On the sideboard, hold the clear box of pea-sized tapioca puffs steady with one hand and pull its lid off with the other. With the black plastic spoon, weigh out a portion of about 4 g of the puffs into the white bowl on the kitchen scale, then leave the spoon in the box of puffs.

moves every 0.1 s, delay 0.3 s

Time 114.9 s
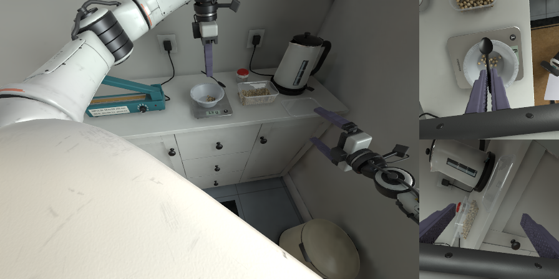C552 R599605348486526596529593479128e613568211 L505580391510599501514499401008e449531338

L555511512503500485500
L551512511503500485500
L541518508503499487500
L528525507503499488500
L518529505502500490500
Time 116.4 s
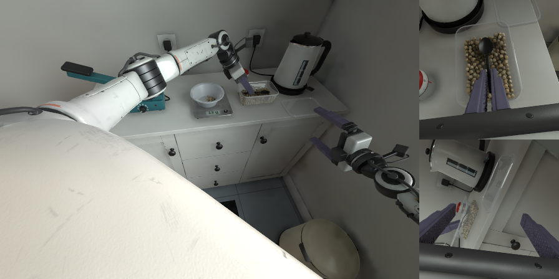C552 R599605348486526596529593479128e613568211 L548606400561578509515500401008e459553336

hold
hold
hold
L500500500500500500519
hold
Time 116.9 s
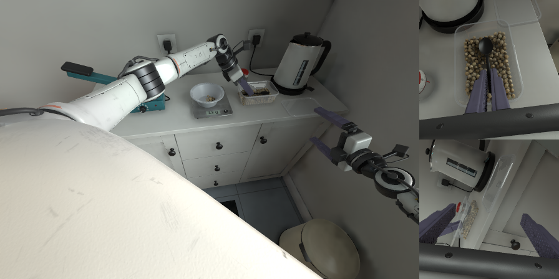C552 R599605348486526596529593479128e613568211 L548607400562578509515500401008e458553336

hold
hold
hold
hold
hold
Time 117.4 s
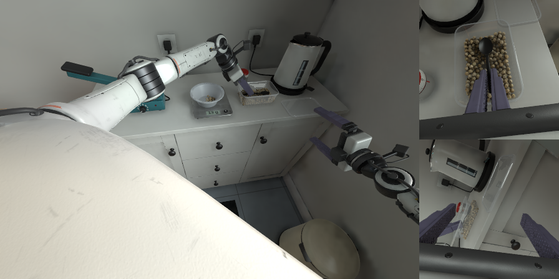C552 R599605348486526596529593479128e613568211 L548607400562578509515500401008e458553336

hold
hold
L498493500
L496484499
L493470498
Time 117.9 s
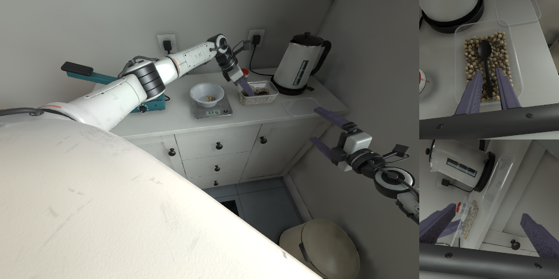C552 R599605348486526596529593479128e613568211 L548607400562578509515500401027e458553336

L490458497500499499540
L487453492501497497540
L484452485501494494540
L482455481501492492540
L483458481501491492540
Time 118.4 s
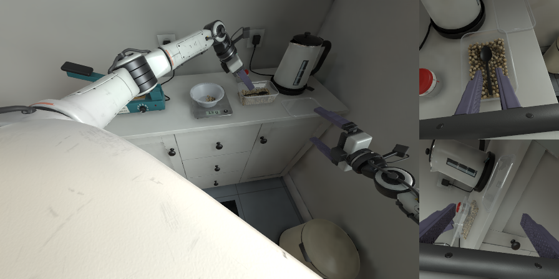C552 R599605348486526596529593479128e613568211 L544592399563577511516500401027e448548337

L487468484501493493540
L492477489501496495540
L496489494500498498540
L499496499500499499523
hold
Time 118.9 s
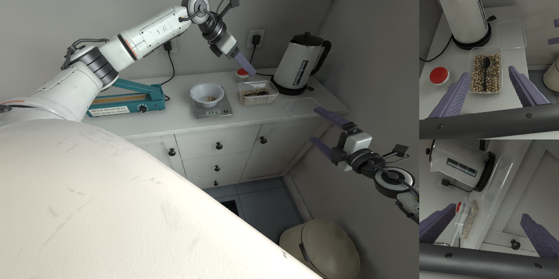C552 R599605348486526596529593479128e613568211 L536570390570568523530501405095e427545335

hold
hold
hold
hold
hold
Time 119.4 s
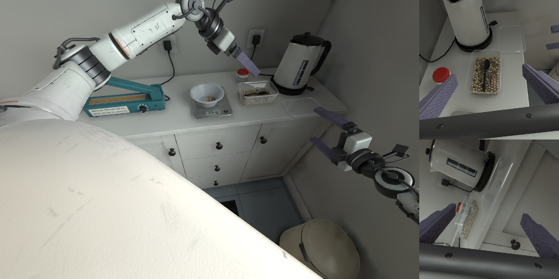C552 R599605348486526596529593479128e613568211 L535568389571567524532500405128e426545335

hold
hold
hold
hold
hold
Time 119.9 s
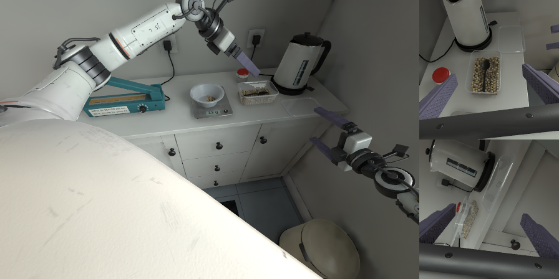C552 R599605348486526596529593479128e613568211 L535568389571567524532500405128e426545335

hold
hold
hold
hold
hold
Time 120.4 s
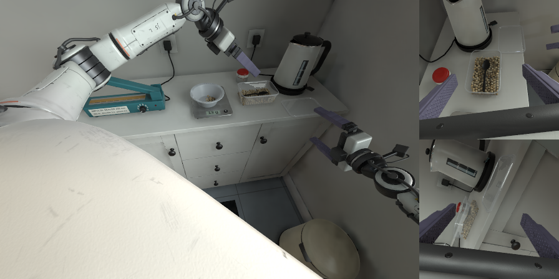C552 R599605348486526596529593479128e613568211 L535568389571567524532500405128e426545335

done
